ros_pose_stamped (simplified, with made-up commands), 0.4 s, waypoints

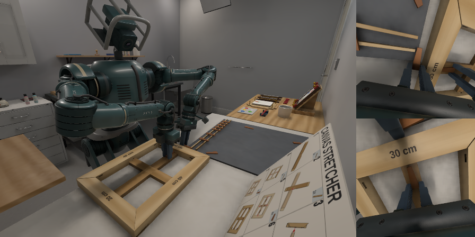R 357 -45 28, 0 4 -100, 100 -5 0, 18. L 356 76 28, 1 -29 -96, -1 -96 29, 18. Base. Camera 757 -507 422, -56 75 -35, 80 60 0
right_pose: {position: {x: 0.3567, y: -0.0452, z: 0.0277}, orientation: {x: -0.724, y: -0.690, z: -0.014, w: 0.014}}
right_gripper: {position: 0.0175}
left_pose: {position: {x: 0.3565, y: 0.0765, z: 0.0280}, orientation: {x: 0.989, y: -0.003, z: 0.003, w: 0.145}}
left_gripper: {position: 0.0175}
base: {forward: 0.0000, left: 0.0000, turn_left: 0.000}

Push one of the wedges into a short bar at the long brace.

right_pose: {position: {x: 0.3547, y: -0.0392, z: 0.0257}, orientation: {x: -0.731, y: -0.682, z: -0.005, w: 0.003}}
right_gripper: {position: 0.0000}
left_pose: {position: {x: 0.3560, y: 0.0737, z: 0.0260}, orientation: {x: 0.989, y: 0.002, z: 0.000, w: 0.148}}
left_gripper: {position: 0.0004}
base: {forward: 0.0000, left: 0.0001, turn_left: 0.000}
